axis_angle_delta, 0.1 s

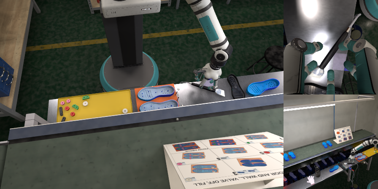R 555 429 74, 8 -7 -99, -62 78 -11, 65, tips 0 -41 147, 39 -13 147, 23 32 147, -24 33 147, -39 -13 147. Base. Camera 1037 -17 1035, -43 6 -90, 15 99 0

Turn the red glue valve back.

position: -1.4 1.0 0.7; rotation: -0.03 -0.19 -0.98 19.4; thumb: 0.0 0.0 0.0; index: 0.0 0.0 0.0; middle: 0.0 0.0 0.0; ring: 0.0 0.0 0.0; little: 0.0 0.0 0.0
base: 0.0 0.0 0.0
